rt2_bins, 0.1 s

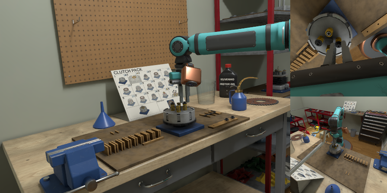R 663 186 142, 0 0 -100, -54 -84 0, 15. Camera 3 968 361, 75 -64 -19, -66 -75 -8

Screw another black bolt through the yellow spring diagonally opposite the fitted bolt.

0 128 128 128 128 128 128 219
